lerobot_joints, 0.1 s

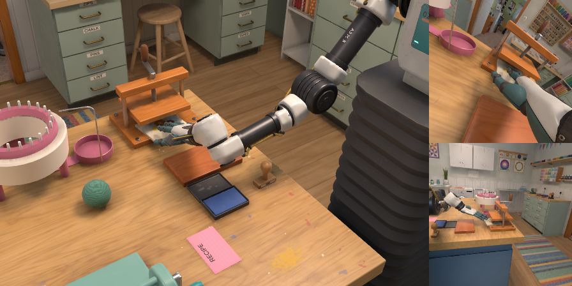R joints 32 2 47 -46 -81 104, 530 -387 14, 7 -17 -98, -10 -98 17, 49, tips 68 87 86, 34 146 94, 6 157 97, -23 148 94, -49 124 82. Torso joints 462. Camera 1086 591 946, -45 -64 -62, -83 56 2
{"j1.pos": 32.2, "j2.pos": 2.5, "j3.pos": 46.9, "j4.pos": -45.5, "j5.pos": -81.5, "j6.pos": 104.0, "grip.pos": 51, "thumb_x.pos": 68.5, "thumb_y.pos": 87.5, "thumb_z.pos": 86.5, "index_x.pos": 34.4, "index_y.pos": 145.8, "index_z.pos": 93.5, "middle_x.pos": 6.0, "middle_y.pos": 157.2, "middle_z.pos": 97.3, "ring_x.pos": -22.8, "ring_y.pos": 148.0, "ring_z.pos": 93.5, "little_x.pos": -49.3, "little_y.pos": 123.8, "little_z.pos": 81.9, "t1.pos": 462.2}

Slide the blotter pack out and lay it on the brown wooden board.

{"j1.pos": 34.8, "j2.pos": 3.5, "j3.pos": 37.5, "j4.pos": -49.5, "j5.pos": -77.2, "j6.pos": 109.3, "grip.pos": 51, "thumb_x.pos": 68.4, "thumb_y.pos": 87.2, "thumb_z.pos": 86.8, "index_x.pos": 34.4, "index_y.pos": 146.2, "index_z.pos": 93.4, "middle_x.pos": 6.1, "middle_y.pos": 156.6, "middle_z.pos": 97.6, "ring_x.pos": -22.6, "ring_y.pos": 147.8, "ring_z.pos": 93.8, "little_x.pos": -49.1, "little_y.pos": 123.5, "little_z.pos": 82.3, "t1.pos": 462.2}
